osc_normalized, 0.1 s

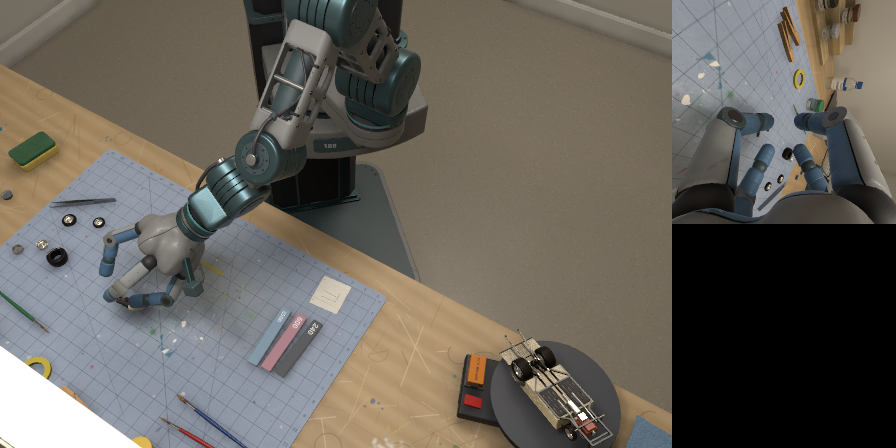R 441 -406 888, 9 -78 -61, -65 -51 56, 44, tips 0 -31 158, 32 0 158, 0 32 158, -32 0 158. Camera 1000 -190 1758, -56 13 -82, 22 97 0

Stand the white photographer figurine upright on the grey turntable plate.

[0.006, 0.004, 0.001, -0.009, 0.001, -0.001, 0.45, 0.000, 0.000, 0.000, 0.000, 0.000, 0.000, 0.000, 0.000, 0.000, 0.000, 0.000, 0.000]
